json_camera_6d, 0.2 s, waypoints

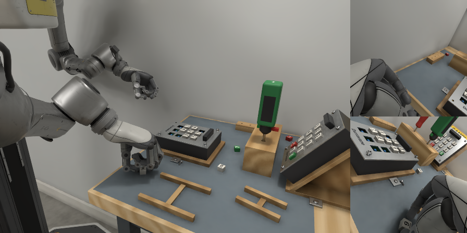R -80 135 588, 8 93 37, 100 -9 -1, 8, tips 17 33 122, 18 68 124, 7 46 80, -11 43 71. L -97 -66 853, 32 88 -35, -85 10 -52, 3, tips 17 -36 122, 18 -65 124, 7 -47 81, -11 -44 71. Base. Camera 1230, 1 -93 -36
{"right": {"position": [-0.080, 0.135, 0.588], "rotation": [-0.024, -0.367, 0.930, 0.996, -0.085, -0.008], "gripper": 0.008, "thumb": [0.017, 0.033, 0.122], "index": [0.018, 0.068, 0.124], "middle": [0.007, 0.046, 0.080], "ring": [-0.011, 0.043, 0.071]}, "left": {"position": [-0.097, -0.066, 0.853], "rotation": [0.420, -0.465, -0.779, -0.851, 0.098, -0.517], "gripper": 0.003, "thumb": [0.017, -0.036, 0.122], "index": [0.018, -0.065, 0.124], "middle": [0.007, -0.047, 0.081], "ring": [-0.011, -0.044, 0.071]}, "base": [0.000, 0.000, 0.000]}

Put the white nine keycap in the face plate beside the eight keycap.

{"right": {"position": [-0.080, 0.135, 0.589], "rotation": [-0.009, -0.367, 0.930, 0.996, -0.082, -0.022], "gripper": 0.001, "thumb": [0.018, 0.038, 0.122], "index": [0.019, 0.063, 0.124], "middle": [0.007, 0.047, 0.080], "ring": [-0.011, 0.043, 0.071]}, "left": {"position": [-0.097, -0.066, 0.852], "rotation": [0.417, -0.466, -0.781, -0.851, 0.102, -0.515], "gripper": 0.004, "thumb": [0.017, -0.036, 0.122], "index": [0.019, -0.065, 0.123], "middle": [0.007, -0.047, 0.081], "ring": [-0.010, -0.044, 0.072]}, "base": [0.001, -0.001, 0.000]}
